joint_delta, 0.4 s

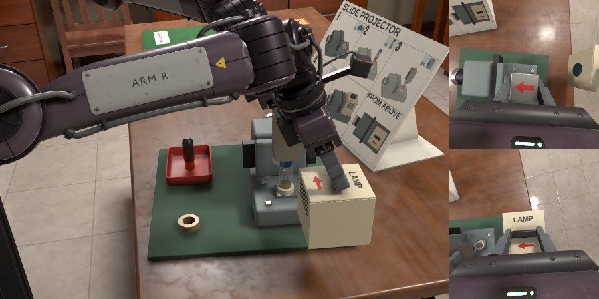R joints 17 23 -24 89 -46 -65 -109, 560 -171 221, 41 0 -91, 0 -100 0, 49. L joints 23 12 -47 85 -29 -74 -105, 518 10 204, 39 0 -92, 0 -100 0, 46. Torso joints 944. Base. Camera 383 -789 639, 2 86 -51, 100 -5 -4

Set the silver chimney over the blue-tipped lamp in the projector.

R500500500500500500500490 L496493512455504546486495 B500500500
